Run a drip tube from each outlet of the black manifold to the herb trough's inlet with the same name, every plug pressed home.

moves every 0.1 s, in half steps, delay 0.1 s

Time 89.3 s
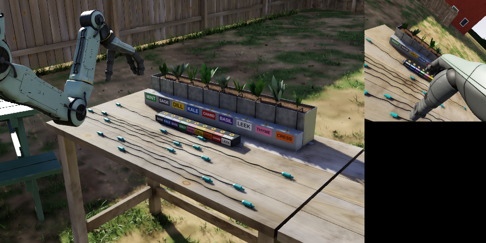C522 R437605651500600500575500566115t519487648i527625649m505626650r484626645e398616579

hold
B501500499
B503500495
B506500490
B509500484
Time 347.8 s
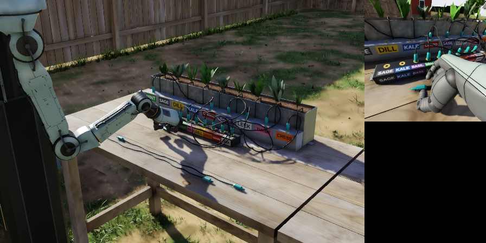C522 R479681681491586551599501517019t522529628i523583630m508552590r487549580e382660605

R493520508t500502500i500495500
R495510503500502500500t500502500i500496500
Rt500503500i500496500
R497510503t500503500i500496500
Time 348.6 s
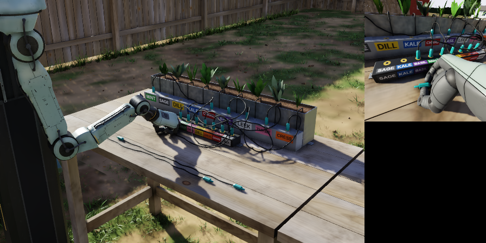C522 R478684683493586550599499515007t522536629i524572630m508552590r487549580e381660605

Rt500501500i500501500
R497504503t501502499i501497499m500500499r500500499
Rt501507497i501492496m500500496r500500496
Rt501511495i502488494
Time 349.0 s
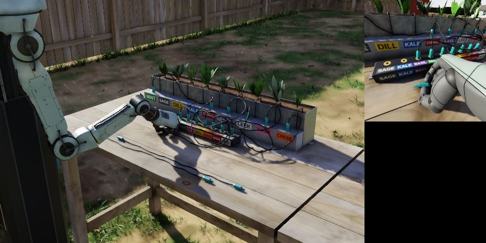C522 R478683683493586550599499515004t522538628i525570630m508552589r487549580e381660605

Ri502490495m500500496r500500496
Rt501510496m500500496r500500497
R496504499i502490495m500500496r500500497
Rm500500496r500500497
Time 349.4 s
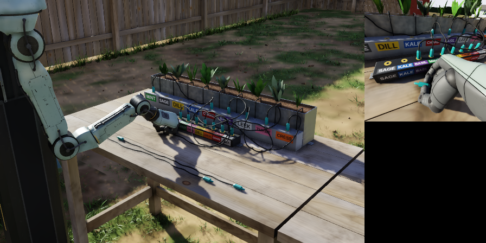C522 R478684684493586551599500515000t523541628i525568630m508552584r486549575e381660605

Rt500510496i501489495m500500496r500501497
hold
Ri502489495m500500496r500501497
Rt500511495m500501497r500501497
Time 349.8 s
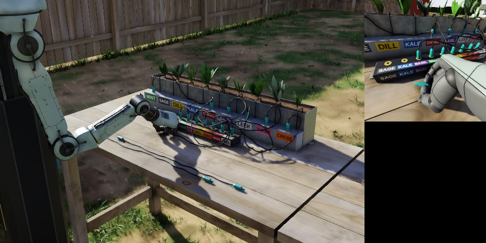C522 R478684683493586551599500515000t523541628i525567630m508552579r486550572e381660605

hold
Rt501512495i502489494m500501499r500501497
hold
hold
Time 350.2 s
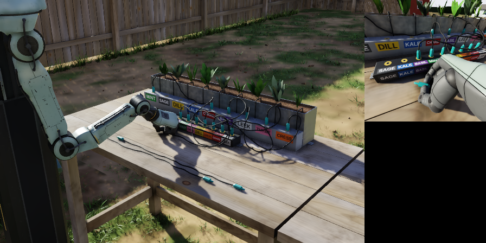C522 R478684683492586551599500515000t523541628i525567631m508554576r486551568e381660605

hold
hold
R500500500t501517491i503484490r500500501
R500496500t502522488i504480487
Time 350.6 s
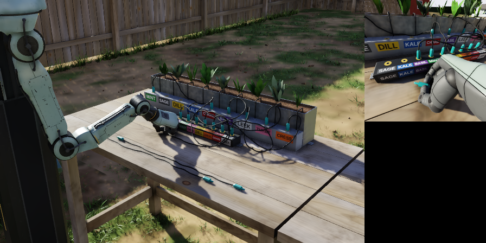C522 R478684683492586551599500515000t523541629i525567631m508554576r486551567e381660605

R498484499t502520489i504481488
R498468499501498498500t501516492i502484491m500501499r500501499
R497446497497488489500t501511495i502488494m500501498r500501498
R495426496491476474500t500510495i502489494
